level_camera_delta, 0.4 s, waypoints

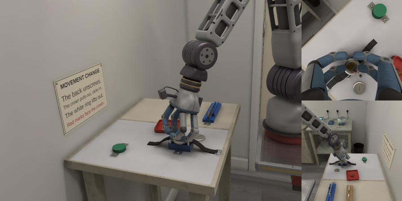R 37 377 718, -34 93 -15, -41 0 91, 10, tips 19 -16 128, 18 10 127, -18 21 130, -18 -22 130. Camera 417, -3 33 94, 100 9 0

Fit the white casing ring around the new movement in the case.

R500500500500500500525t500491502i500515503m500505500r500496500
